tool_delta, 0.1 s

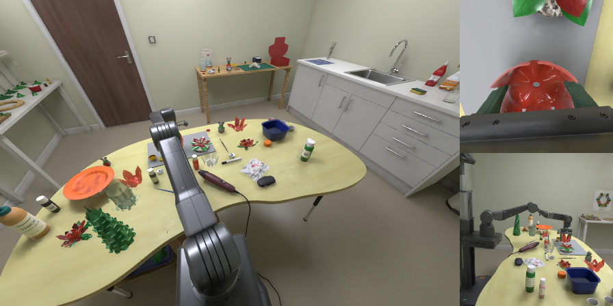R -355 678 850, 0 100 0, 46 0 -89, 85. Base. Camera 738, 0 66 75, 100 0 0

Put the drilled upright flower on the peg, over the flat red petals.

R516504480500499481498 B500500500
